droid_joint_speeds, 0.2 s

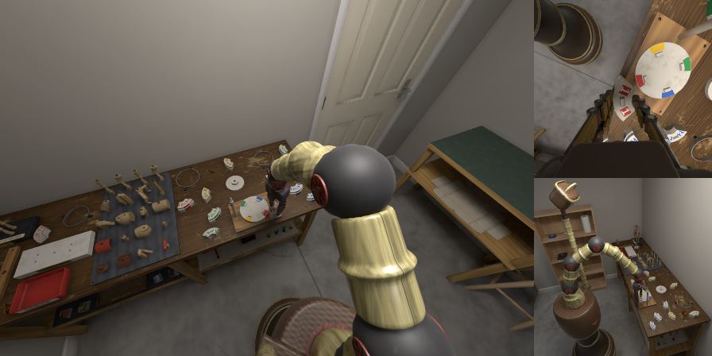R joints -39 19 30 94 -1 37 -122, 462 352 952, 1 0 -100, 31 95 0, 39. Torso joints 278. Base. Head 23 53. Camera 44 224 1761, 55 23 -80, 39 -92 0

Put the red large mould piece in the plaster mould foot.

[-0.26, 0.24, -0.11, -0.30, 0.03, 0.17, -0.56, 0.80, 0.000, 0.000, 0.000, 0.00, 0.00, 0.00]
